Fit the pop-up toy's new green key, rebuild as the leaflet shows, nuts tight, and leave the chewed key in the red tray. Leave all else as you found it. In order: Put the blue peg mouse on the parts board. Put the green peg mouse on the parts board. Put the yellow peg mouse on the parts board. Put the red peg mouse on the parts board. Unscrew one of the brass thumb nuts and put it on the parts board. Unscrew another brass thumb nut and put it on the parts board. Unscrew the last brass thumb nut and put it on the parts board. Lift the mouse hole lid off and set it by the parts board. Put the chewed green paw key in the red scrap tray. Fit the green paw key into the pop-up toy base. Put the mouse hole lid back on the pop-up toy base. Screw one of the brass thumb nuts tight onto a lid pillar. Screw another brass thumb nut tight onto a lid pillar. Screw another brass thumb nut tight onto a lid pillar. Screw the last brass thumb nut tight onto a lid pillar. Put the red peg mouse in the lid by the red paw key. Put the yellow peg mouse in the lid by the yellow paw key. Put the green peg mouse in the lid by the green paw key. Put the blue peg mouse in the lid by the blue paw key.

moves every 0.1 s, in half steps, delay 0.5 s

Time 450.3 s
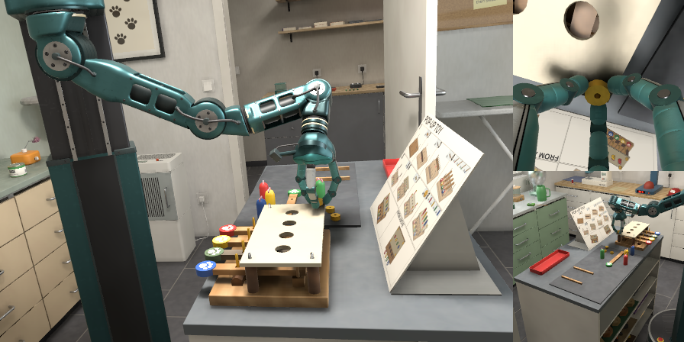C516 R527589483500600500530500595022t500479652i517510652m484509653e466538498

R500498500500386500500t500508497i491495496m509494495
R502498499499410498500t500504499i496497498m504497498
R502498499499454498500t500500501i501500500m499500500
R502498499502512499500t500498500m499501500
R500498500502568499500t500498500i501501500m499501500
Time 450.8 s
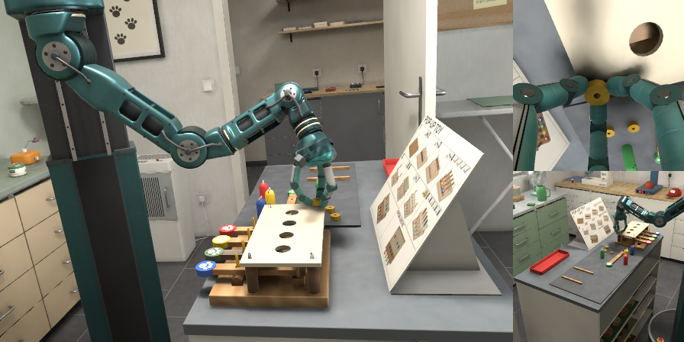C516 R526589483499600501437499578020t500480652i516509651m485509652e453554496

R501500502500602500500t500497500i502501500m498501500
R500500500499614502500t500498500
R500500500499616502500
R500500500498616501500m498501500
R500500500498616501500t500504501i497498501m503498501
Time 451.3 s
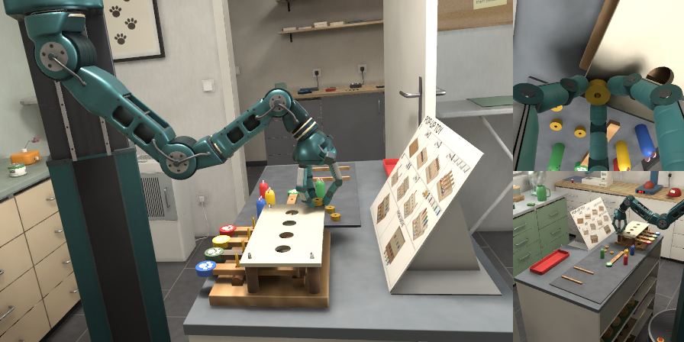C516 R526589483500600500405500532023t500479652i517510652m484509652e449558493

R500500500498614501500
R499498498498590501500t500504500m504498500
R499498498498546501500t500502499i498499499m502499499
Rt500505497i494497496m507496495
Rt500508496i490494494m512493493
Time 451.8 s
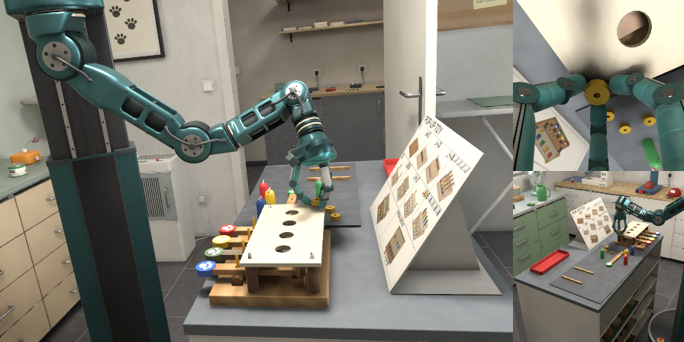C516 R526589483500600501474499597027t500477652i519511652m482510652e458549498

Rt500509496i489494494m513493493
R500498500502474499500
R500498500502430499500t500505498i494497497m508495496
R498498501502398499500
R498498501500386500500i493496497
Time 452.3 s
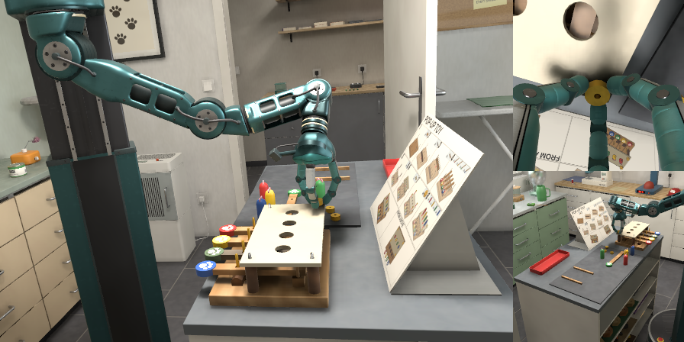C516 R526589483500600499536500593021t500480652i516509652m484509653e467537498

R498498499500386500500t500507497i492496496m509495495
R499498498499386498500t500508496i491495495m510494494
R500498500499386498500i490495495m511494494
R500498500499386498500
R500498500501412498500t500504499i495497498m505497498
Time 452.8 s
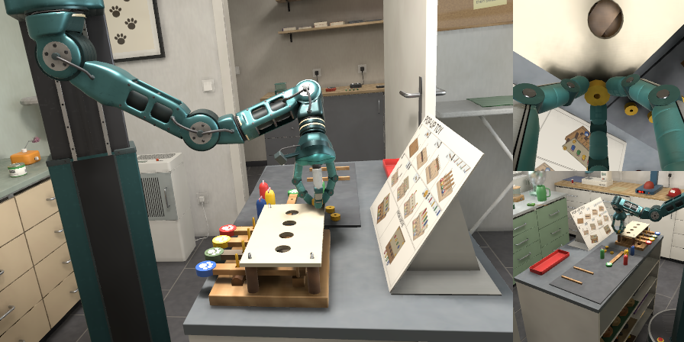C516 R526589483500600501494499600020t500480652i515509651m485509652e461546498

R500498500501456498500t500500501i500500501m500500501
R500498500500512500500t500499500i501501500m499500500
R501500502501568502500t500498499m499501499
R501500502501602502500t500498499i502501499m499501499
R500500500500614500500t500497500i502501500m498501500
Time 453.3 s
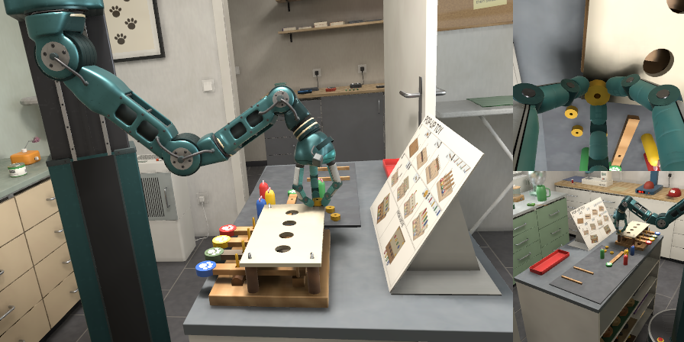C516 R526589483499600500411499545019t500481652i515509651m485509652e450557494

R500500500498614501500i502501500m498501500
R500500500499616502500t500499500i502501500m498501500
R500500500499614502500t500504501i497498501m503498501
R500500500498614501500i497498501
R499498498498590501500t500504500m504498500
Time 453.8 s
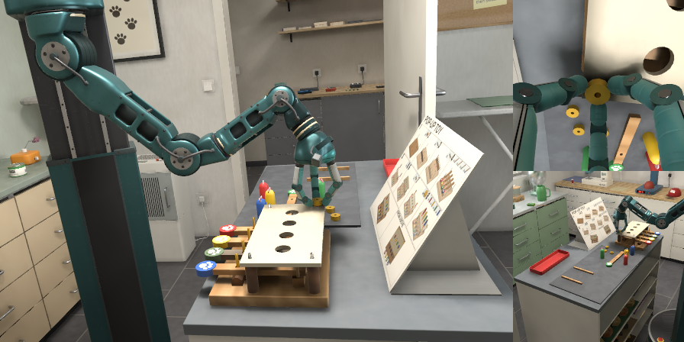C516 R526589483500600501423499564024t500478652i517510652m483510652e452556495

R499498498500548500500t500502499i498499499m502499499
R500500500501488502500t500505498i494497497m507496496
R498500501500432500500t500508496i490494494m511494493
R498498501500396500500t500506497i493496496m509495495
R498498499500386500500t500506497i493496496
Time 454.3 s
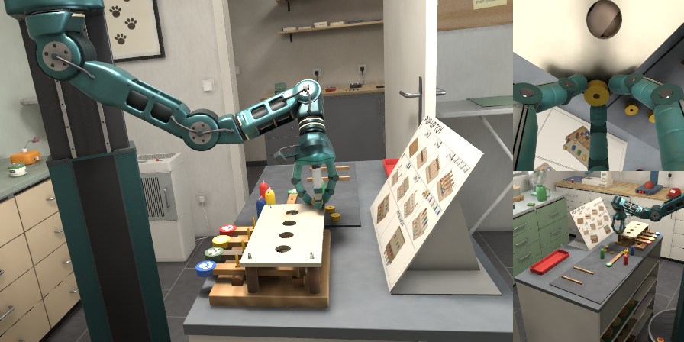C516 R526589483500600501505499600026t500478653i518511652m482510653e464542498

R499498498500384500500t500507497i492496496m509495496
R499498498501386498500t500508496i491495495m510494495
R499498498501386498500t500509496i490494495
R500498500501386498500
R500496500499410498500t500504499i495497498m505497498
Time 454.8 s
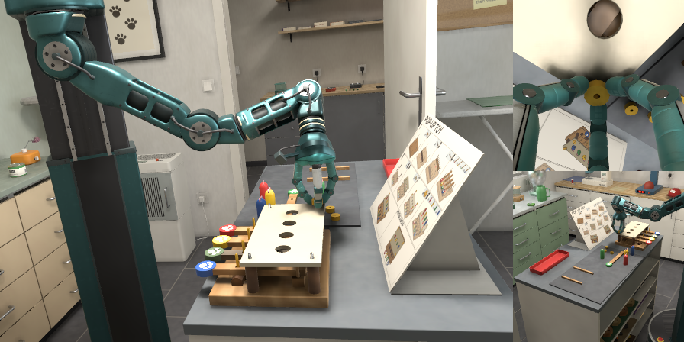C516 R526589483500600501494499600020t500480652i515509652m485509652e461546498

R502496499499456498500t500499500i500500501m500500501
R502498499500514500500i501500500m499500500
R500498500500568500500t500498499i501501499m499501499
R501500502500602500500t500498500i502501499m499501499
R500502500500614500500t500497500m498501499
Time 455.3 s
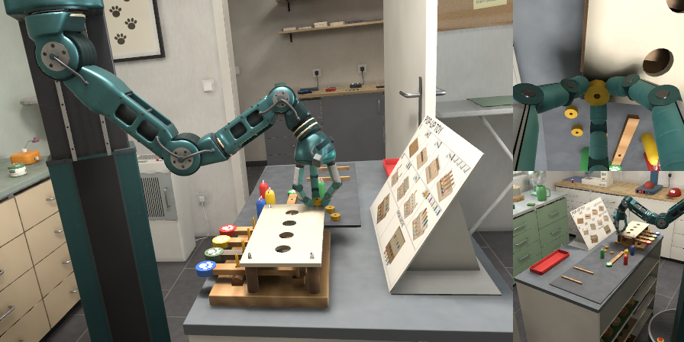C516 R526589483499600501411499545019t500480652i515509651m485509652e450557494

R500500500500616500500i502501500
R500500500498614501500i502501500m497501500
R500498500499614502500t500504501i497498501m503498501
R500500500499614502500t500504501i497498501m503498501
R499498498498590501500t500504500
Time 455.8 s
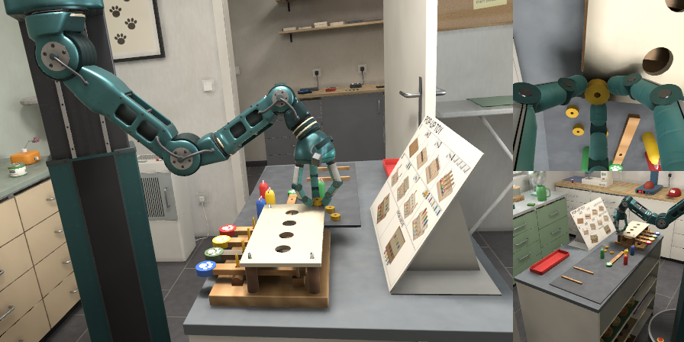C516 R526589483500600501423499563024t500478652i517510652m483510652e452556495

R499498498498546501500t500501499i499499499m501499499
R500500500500490500500t500504498i495497497m506497497
R500500500502432499500t500507497i491495495m510494494
R498500501502396499500i492495496m509495496
R498498501500384500500
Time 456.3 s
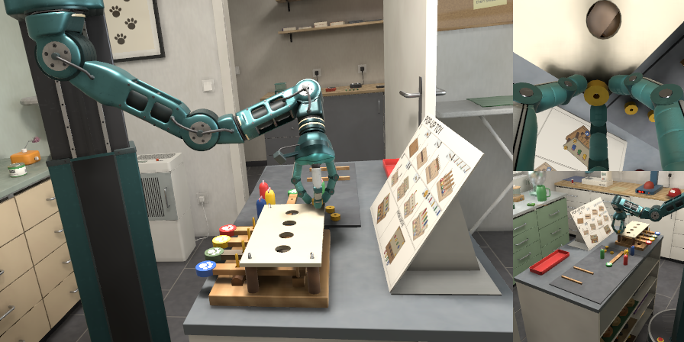C516 R526589483500600501515499599024t500478653i517510653m483510653e464542498

R500498500500386500500t500507497i492495496m509495496
R499498498499386498500t500509496i490494495m510494495
R499498498499386498500
R500498500499386498500
R500498500499412498500t500504498i495497497m505497497
